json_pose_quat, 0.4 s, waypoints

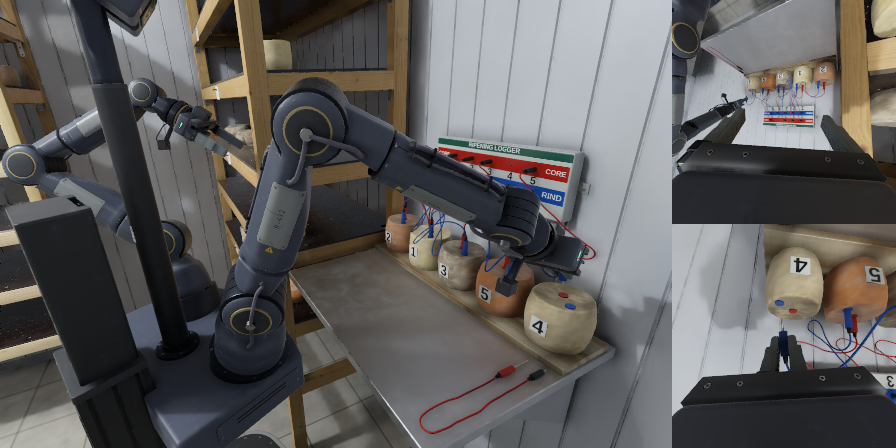R 455 -596 1085, 74 -24 -63, 21 97 -12, 12. L 229 103 1292, 52 -63 -58, 77 64 0, 110. Base. Camera -213 -681 1404, 67 65 -36, 68 -73 -5
{"right": {"position": [0.455, -0.596, 1.085], "rotation": [0.417, 0.072, 0.901, -0.099], "gripper": 0.012}, "left": {"position": [0.229, 0.103, 1.292], "rotation": [0.417, 0.376, 0.804, -0.197], "gripper": 0.110}, "base": [0.000, 0.000, 0.000]}

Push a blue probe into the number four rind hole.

{"right": {"position": [0.479, -0.616, 1.059], "rotation": [0.455, 0.124, 0.879, -0.067], "gripper": 0.000}, "left": {"position": [0.230, 0.102, 1.292], "rotation": [0.416, 0.375, 0.804, -0.197]}}
